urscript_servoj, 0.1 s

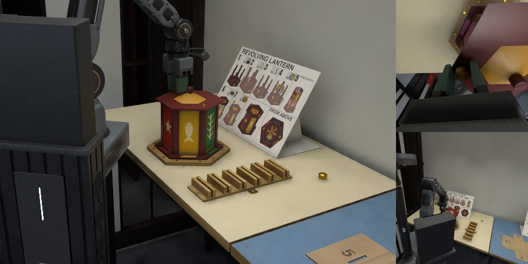R joints 43 5 127 0 47 -2, 307 -233 991, 1 0 -100, -67 -75 0, 31. Torso joints 506. Base. Camera -1200 -533 1449, 92 14 -37, 16 -99 2
servoj([0.7579, 0.0920, 2.2179, 0.0040, 0.8262, -0.0303])
rq_move(170)
set_torso([0.506])
set_base([0.000, 0.000, 0.0000])

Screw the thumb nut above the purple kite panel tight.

servoj([0.7580, 0.0904, 2.2160, 0.0074, 0.8327, -0.5526])
set_base([0.000, 0.000, -0.0002])
